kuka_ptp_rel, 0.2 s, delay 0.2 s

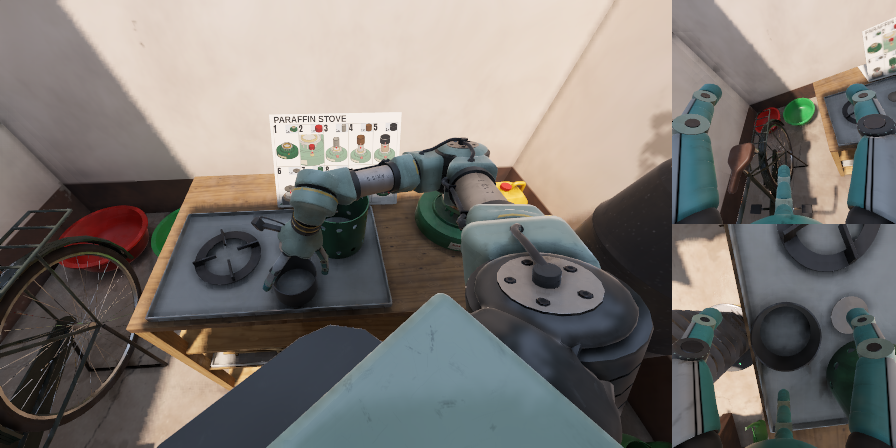R joints 64 53 -78 128 -143 91 -61, 422 -180 980, 20 22 -95, 31 -94 -15, 142, tips 0 -82 146, 71 41 147, -71 41 147. L joints 80 81 -38 130 -116 71 -76, 474 312 1393, 86 -38 -35, -39 -92 5, 142, tips 0 82 147, 71 -41 147, -71 -41 147. Torso joints 482. Base. Head -38 49. Camera 87 -47 1515, 52 -41 -75, -62 -78 0

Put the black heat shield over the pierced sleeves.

R: PTP_REL {A1 -0.08, A2 0.13, A3 0.01, A4 -0.05, A5 0.06, A6 -0.14, A7 -0.10}
